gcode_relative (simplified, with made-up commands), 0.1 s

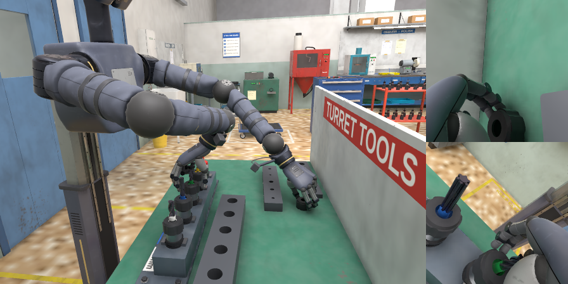R 357 -82 120, 0 0 -100, -95 -33 0, 56, tips 15 11 124, 23 82 126, 7 82 126, -10 41 66, -21 39 59. L 703 63 22, 29 23 -93, -64 77 -1, 42, tips 15 -13 124, 24 -71 125, 6 -70 125, -10 -41 58, -21 -40 53. Base. Camera 646 -811 494, -27 92 -29, 96 27 -4

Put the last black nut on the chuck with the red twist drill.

T1 G91 G1 X0.6 Y-0.1 Z0.2 A0.1 B0.1 C10.9 S56.3
T2 G91 G1 X0.0 Y0.0 Z0.0 A0.0 B0.0 C0.0 S27.6
T2 M100 (ring) -0.4 -0.8 -0.9
